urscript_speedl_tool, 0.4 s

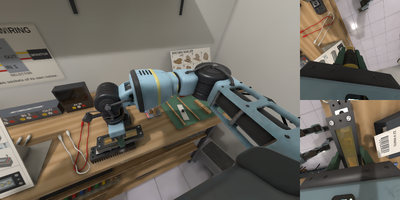R -121 385 226, -1 100 -1, -35 1 94, 56. L -381 212 18, 0 100 1, -24 1 -97, 29. Base. Head -21 39. Camera 472, 0 63 77, 100 0 0

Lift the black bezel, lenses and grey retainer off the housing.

speedl(in_tool([-0.194, -0.004, 0.001, 0.00, 0.00, 0.00]), a=5) # right
rq_move(149) # right
speedl(in_tool([0.000, 0.000, 0.000, 0.00, 0.00, 0.00]), a=5) # left
rq_move(255) # left
set_base([0.000, 0.000, 0.000])
set_head([0.00, 0.00])
